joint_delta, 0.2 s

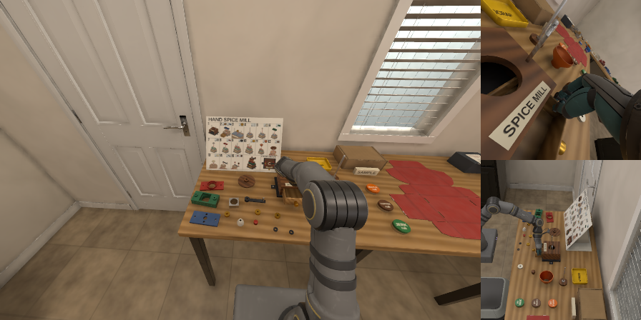R joints -2 29 2 95 -48 67 117, 507 -99 56, 0 -10 -99, 2 -99 10, 0, tips 11 34 103, 21 43 106, 5 43 104. Torso joints 507. Base. Camera 26 164 631, 78 5 -63, 6 -100 0

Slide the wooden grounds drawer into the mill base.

R501506500491497493496500t507538474i492479489m498481487 B500500500
